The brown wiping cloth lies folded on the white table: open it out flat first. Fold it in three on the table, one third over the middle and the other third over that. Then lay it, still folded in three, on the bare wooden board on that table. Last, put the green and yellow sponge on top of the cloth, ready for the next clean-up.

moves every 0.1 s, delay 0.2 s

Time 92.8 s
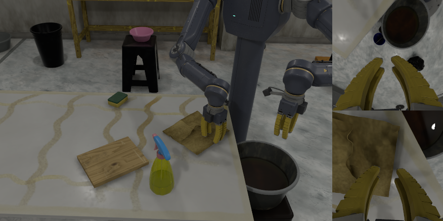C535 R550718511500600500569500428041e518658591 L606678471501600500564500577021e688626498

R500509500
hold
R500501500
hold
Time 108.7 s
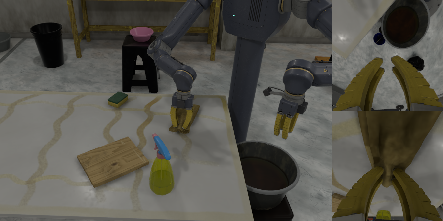C535 R516722537495597478597500475022e490671630 L606678471501600500564500577021e688626498

R500504500500500500493
hold
hold
hold
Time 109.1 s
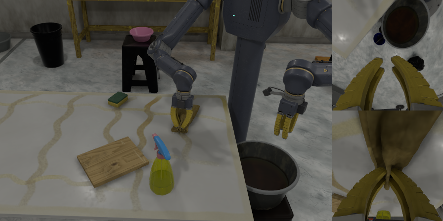C535 R516723537495598479597500475005e490671630 L606678471501600500564500577021e688626498

hold
R499495497498504501490
R496487493497507502500e502499496
R491481486497510502500
R487482482497511502500
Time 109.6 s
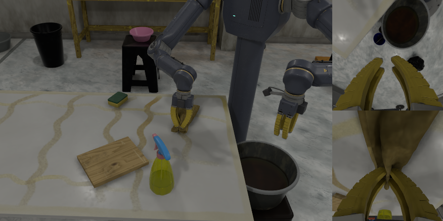C535 R516721536493597477596500471003e490671630 L606678471501600500564500577021e688626498

R486486481497510502500
R489490485498508502500
R494495491
hold
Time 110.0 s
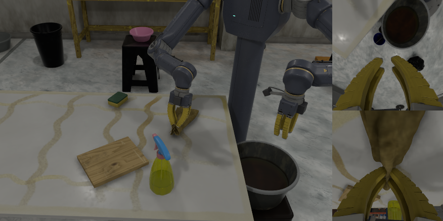C535 R511715529487596475591501458002e490669626 L606678471501600500564500577021e688626498

R499500500499500500500
hold
R500500500
hold
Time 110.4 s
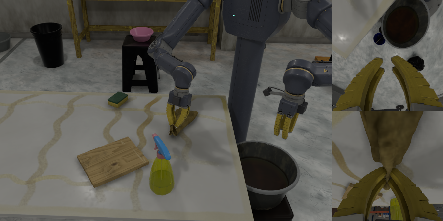C535 R510714528486596474590501456002e491668624 L606678471501600500564500577021e688626498

R500500500
R494499496499504501500
R485498491497509502500
R478497485496513502500
R473496482495516503500
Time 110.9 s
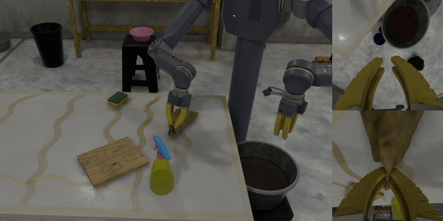C535 R508714527484595474588502452002e491668624 L606678471501600500564500577021e688626498

R471495480494517504500
R470496481493517504500
R468496481493514504500
R466497479494511505500
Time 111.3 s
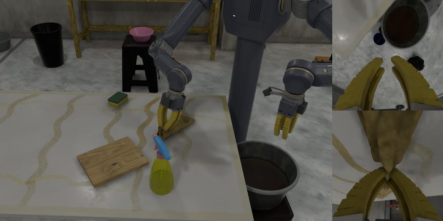C535 R497712519474592472575501434002e492666620 L606678471501600500564499577021e688626498

R464497478494508505500
R464497478493507505500
R463498479493506505500
R464499478494506504500
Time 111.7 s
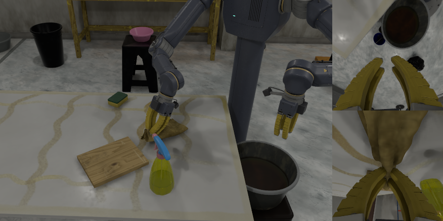C535 R482711510464588469564499423002e493662615 L606678471501600500564500577021e688626498

R467501480494505504500
R470501482494504504500
R473503484495502504500
R475503484496501503500
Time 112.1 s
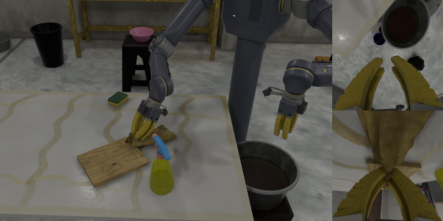C535 R467711502456583465557496418002e493657609 L606678471501600500564500577021e688626498

R477505485497500503500
R477505485497500503500
R478506485497500503500
R477506486497499503500
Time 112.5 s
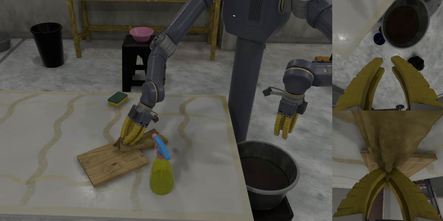C535 R457713495452579462556495417002e495653603 L606678471501600500564500577021e688626498

R479505486497499503500
R481505487497500503500
R488503492
R495501497
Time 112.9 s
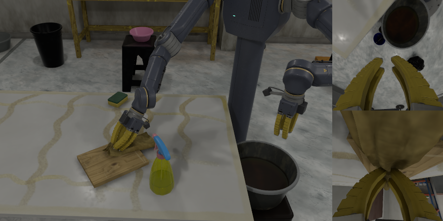C535 R447715490449576459557494418002e501647594 L606678471501600500564500577021e688626498

hold
R500500500500500501500
hold
R499501500
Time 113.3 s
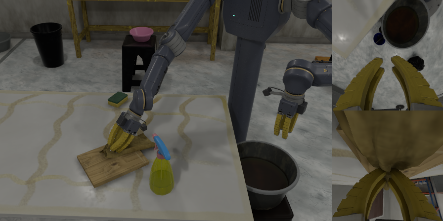C535 R445715488448575458557494418002e506643588 L606678471501600500564500577021e688626498

hold
hold
R500501500500500500539
R500502500
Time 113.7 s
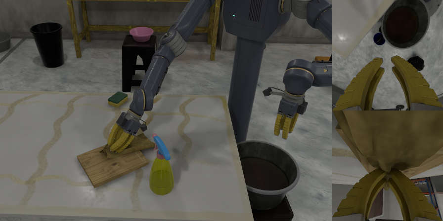C535 R445716488448574458557494418002e507643588 L606678471501600500564500577021e688626498

hold
hold
R500501501
R500501501
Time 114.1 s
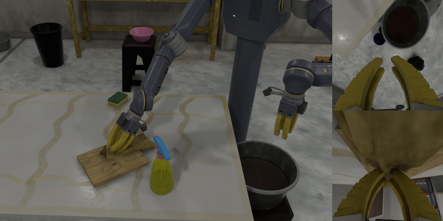C535 R445716488448574458557494418013e507642587 L606678471501600500564500577021e688626498

hold
R500501501
hold
hold
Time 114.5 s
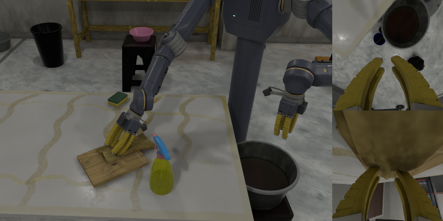C535 R445715488447574459557495418041e507643588 L606678471501600500564500577021e688626498

hold
R501493501499498501500
R505485503499495503500
R513484509499493504500
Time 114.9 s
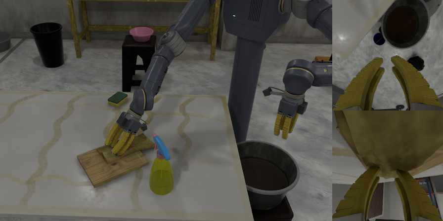C535 R445715488447574458557494418041e506643589 L606678471501600500564500577021e688626498

R522488513499492505500
R526495516499491505500
R517499511499494503500
R507501504
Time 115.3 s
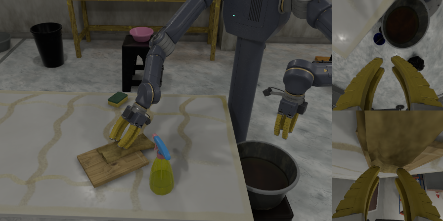C535 R452709492447570452565497424041e494651603 L606678471500600500564500577021e688626498

hold
hold
hold
R511507506500497502500
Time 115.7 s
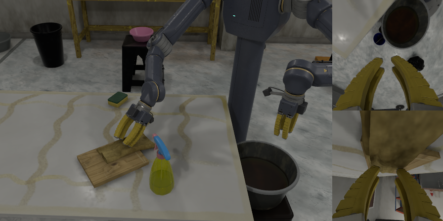C535 R455709494448569450568498427041e491654609 L606678471501600500564500577021e688626498

R519513512499495503500
R515516510499496503500
R505513503
R502509500
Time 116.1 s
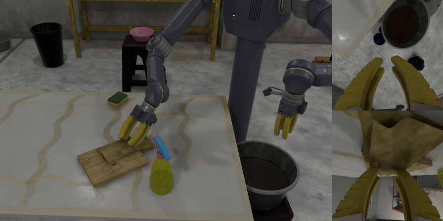C535 R460713497448567447571499430041e490658613 L606678471501600500564500577021e688626498

hold
hold
hold
R495502496
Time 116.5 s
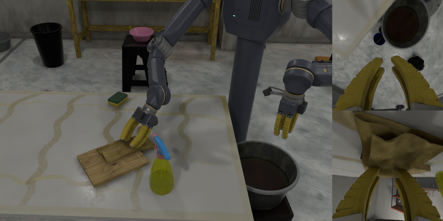C535 R461715497448567446572500430041e491660614 L606678471501600500564500577021e688626498

R491502492
R488502489
R488502489
R488502489
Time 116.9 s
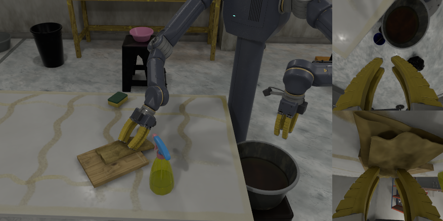C535 R458715495448567447572500430041e492658612 L606678471501600500564500577021e688626498

R487502489
R487502489
R487501489
R488502489
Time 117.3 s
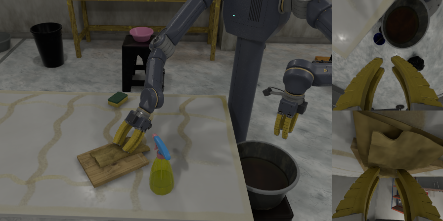C535 R453715490448567447572500430041e494654606 L606678471501600500564500577021e688626498

R488502488
R489502488
R490502491
R493502495
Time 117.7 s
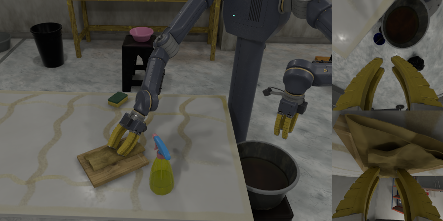C535 R448715486448567447572500430041e499650598 L606678471501600500564500577021e688626498

hold
hold
hold
R500494501
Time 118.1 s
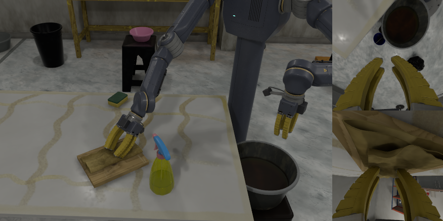C535 R446715484448567447572500430041e504646591 L606678471501600500564500577021e688626498

R501487502
R500483501
R501485501
R501491500
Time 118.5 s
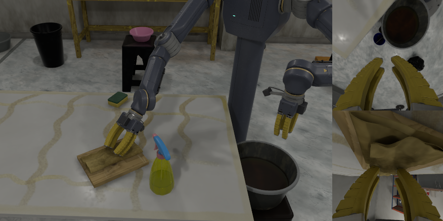C535 R446712484448567447572500430041e501646594 L606678471501600500564500577021e688626498

hold
hold
R499498511500499500540
R498495524500499500540
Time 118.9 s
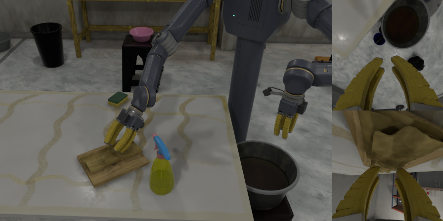C535 R447709484448567447572500430041e498646597 L606678471501600500564499577021e688626498

R495492539501498500540
R497489546501497499540
R496489552500496499540
R495490553500496499533
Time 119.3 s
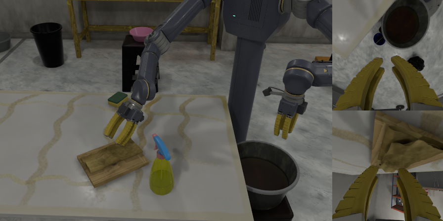C535 R446706496449567446573501432056e488651609 L606678471500600500564500577021e688626498

R495491553501496499500
R496492553501497499500
R496493553501497499500
R496496553501496499500
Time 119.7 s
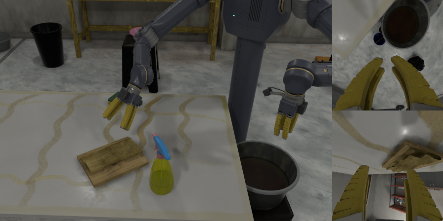C535 R444702518453568444577500436095e473654634 L606678471500600500564500577021e688626498

R495497554501496500500
R496499554501497500500
R496500554501497499500
R496501554501496499500
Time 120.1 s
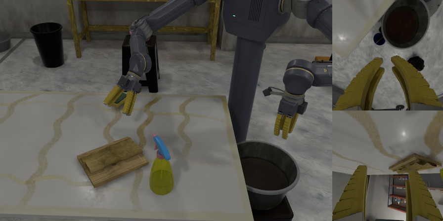C535 R443700540455568442580501439096e465652657 L606678471500600500564500577021e688626498

R496503554501496499500
R496504553501496499500
R496506553501497499500
R496507553501497499500
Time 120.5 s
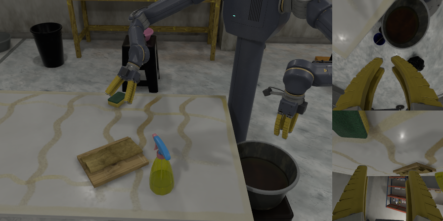C535 R442700563459569441582500443096e461647680 L606678471500600500564500577021e688626498

R496508552501497499500
R496508549501497499500
R497506539500497500500
R498504527500498500500
